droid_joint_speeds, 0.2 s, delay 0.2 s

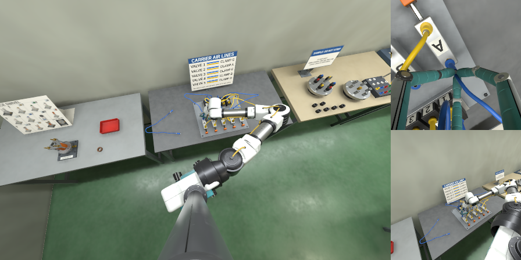R joints 78 81 -107 131 58 -58 44, 459 -341 102, 26 9 -96, 93 25 27, 3, tips 0 -9 198, 6 5 199, -4 5 199. Torso joints 501. Base. Head -28 69. Camera 22 -36 1140, 32 -16 -93, -46 -89 0

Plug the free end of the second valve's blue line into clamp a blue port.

[0.01, 0.00, -0.03, 0.00, -0.02, 0.02, 0.01, 0.89, 0.000, 0.000, 0.000, 0.000, 0.000, 0.000, 0.000, 0.000, 0.000, -0.001, 0.000, 0.000, 0.00, 0.00, 0.00]
